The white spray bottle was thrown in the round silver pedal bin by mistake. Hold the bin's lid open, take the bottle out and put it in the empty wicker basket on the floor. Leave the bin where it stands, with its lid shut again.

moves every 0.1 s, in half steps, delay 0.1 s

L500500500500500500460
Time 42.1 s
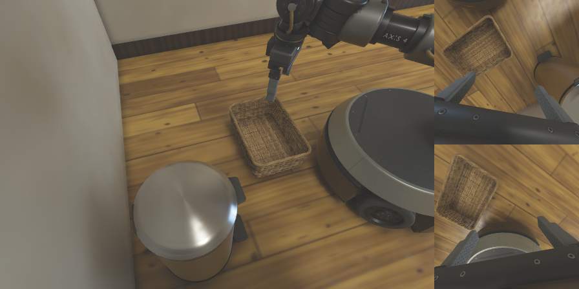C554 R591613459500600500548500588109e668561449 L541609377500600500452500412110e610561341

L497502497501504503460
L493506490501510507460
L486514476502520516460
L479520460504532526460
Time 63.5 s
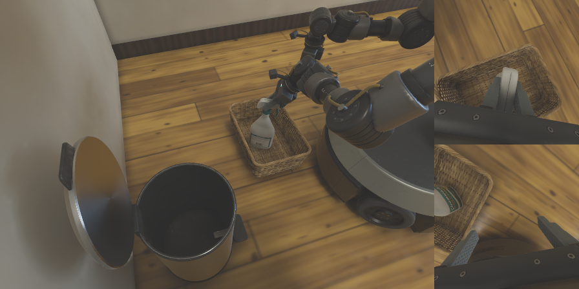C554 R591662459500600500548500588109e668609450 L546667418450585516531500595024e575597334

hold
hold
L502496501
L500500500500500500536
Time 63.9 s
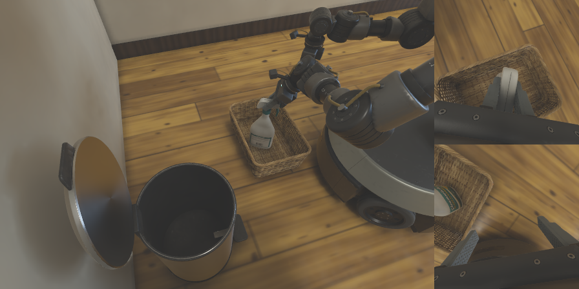C554 R591662459500600500548500588109e668609450 L546667418450585516531500595024e575597334

hold
hold
hold
hold
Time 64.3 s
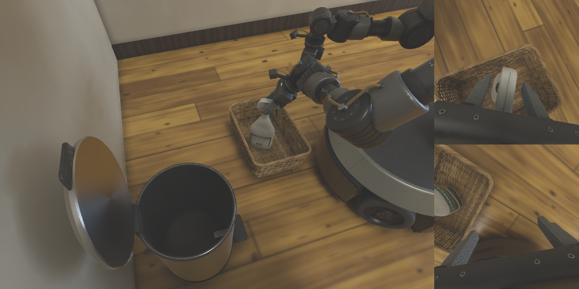C554 R591662459500600500548500588109e668609450 L546667418450585516532500595060e575597335

hold
L500500500500500500515
L505492498
L511480496
L521458492
L532436488
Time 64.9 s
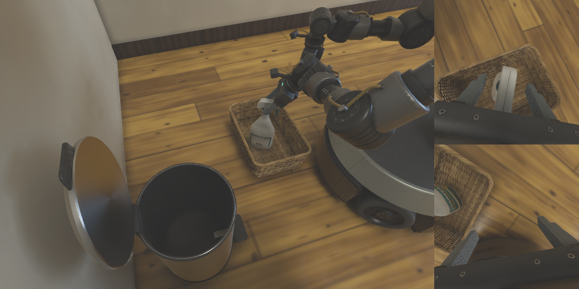C554 R591662459500600500548500588109e668609450 L547664417450585517532500595075e575597332

L537424486
L536422488
L520416480501494498500
L495406472501486498500
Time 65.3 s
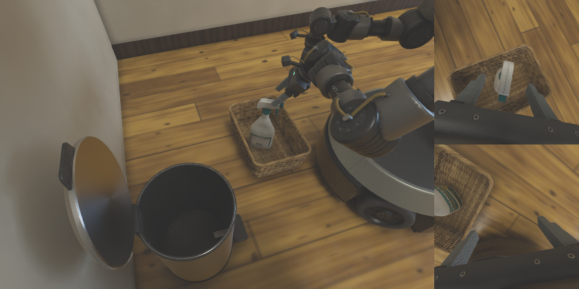C554 R591662459500600500548500588109e668609450 L554649415450585517532500595075e578598327

L463408451503472497500
L435418434505460498460e517508481
L415434420507450499500
L401446417508446501500
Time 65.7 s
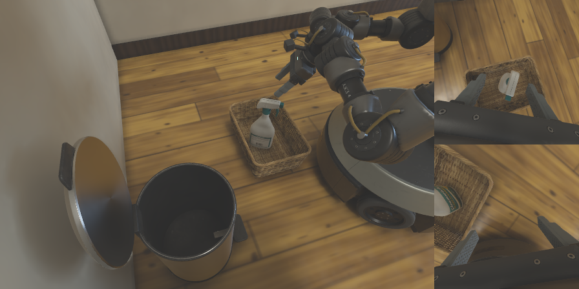C554 R591662459500600500548500588109e668609450 L546631404449586509511496599075e583601323

L396460414507444503500
L394468413508444506500
L392470413509444509500
L393468411509446509500
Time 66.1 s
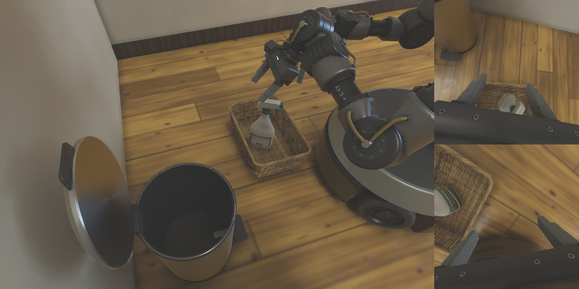C554 R591662459500600500548500588109e668609450 L525623387447584494473489596058e578597319

L397468412511448509500
L399462411513450510500
L402456410515450511500
L408452411516452509500
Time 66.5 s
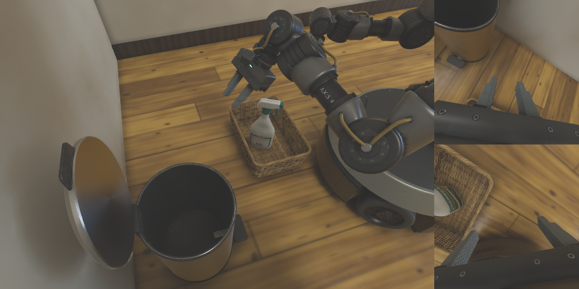C554 R591662459500600500548500588109e668609450 L504616369446582482442479579035e572593316

L415446412516454509500
L419442411518456508500
L422434410519460506500
L426430410519462506500
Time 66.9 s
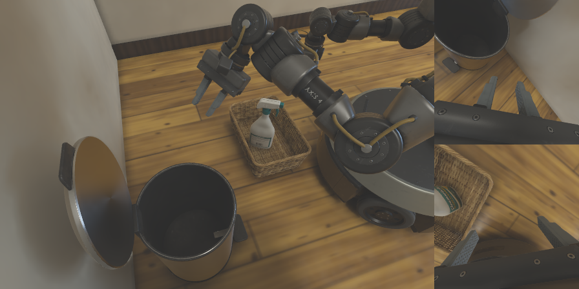C554 R591662459500600500548500588109e668609450 L486605351449582475422467553035e566588316

L433426411518462504500
L436424412521464503500
L441418412522466501500
L444416414520466500500
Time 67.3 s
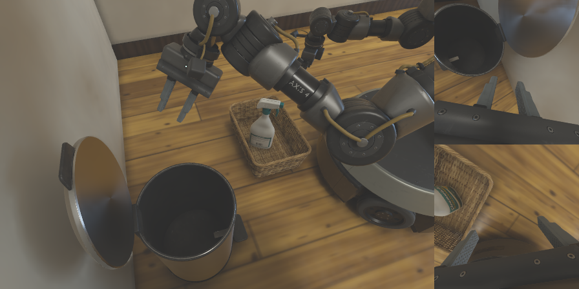C554 R591662459500600500548500588109e668609450 L472590333454585475412460526035e557580317

L445416412520466500500
L445418412521466498500
L446424415519468497500
L449432418516468498500
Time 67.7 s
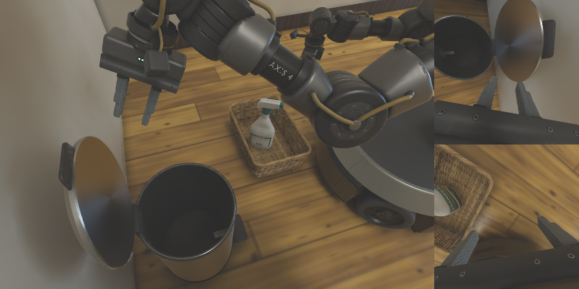C554 R591662459500600500548500588109e668609450 L461574315461589478409460498035e546564317

L452450426513472499500
L457468439512476499500
L469490458509484500500
L480504476504492500500
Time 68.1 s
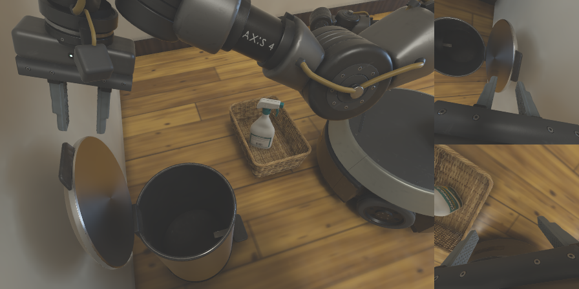C554 R591662459500600500548500588109e668609450 L452565302467592480410463477035e539548316

L491510490
hold
L500502500
hold
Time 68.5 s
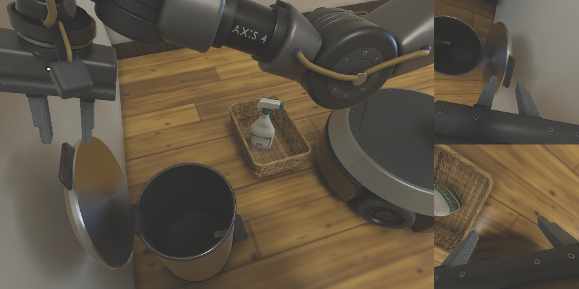C554 R591662459500600500548500588109e668609450 L450566299467592481411463475035e538547315

hold
hold
L495512498
L489526495
